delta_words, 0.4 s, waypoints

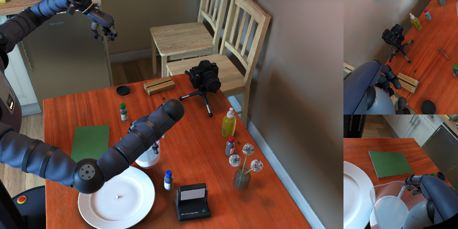R -104 872 798, -7 100 -7, -75 -1 66, 96, tips 15 -10 123, 21 113 120, 4 111 124, -13 107 122, -29 104 102. L -283 724 1245, 0 100 0, -99 0 15, 7, tips 18 -31 106, 18 -63 107, 6 -43 74, -10 -40 66, -21 -39 60. Base. Camera 1782, -1 68 74, 100 1 0

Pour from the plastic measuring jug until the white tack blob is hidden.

R left 15 down 15 near 7 tipaway 10 ccw 7 tipright 8 close 4t495526502i498479505m501484502r502489503l500500500 L right 0 close 1t500501500i500500500m500500500l500500500 B500500500
